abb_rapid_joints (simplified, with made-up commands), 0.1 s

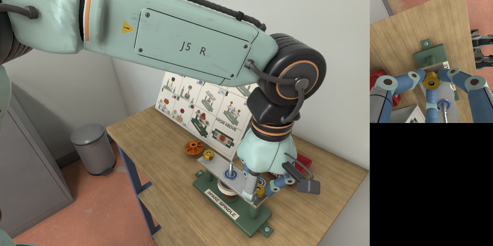R joints 32 20 83 7 68 -165, 441 -269 114, -1 1 -100, -65 76 1, 22, tips 0 -18 148, 17 9 147, -16 10 147. Torso joints 173. Base. Camera 183 -404 486, 47 65 -59, 77 -63 -9
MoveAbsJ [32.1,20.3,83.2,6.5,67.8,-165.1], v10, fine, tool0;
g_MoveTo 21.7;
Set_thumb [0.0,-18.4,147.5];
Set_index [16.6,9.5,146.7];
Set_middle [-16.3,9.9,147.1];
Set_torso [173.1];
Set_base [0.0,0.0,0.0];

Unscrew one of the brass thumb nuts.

MoveAbsJ [32.2,20.2,83.2,6.7,67.9,-150.4], v10, fine, tool0;
g_MoveTo 25.3;
Set_thumb [0.0,-21.4,147.0];
Set_index [19.1,11.0,146.2];
Set_middle [-19.2,11.4,146.6];
Set_base [0.0,-0.1,0.0];
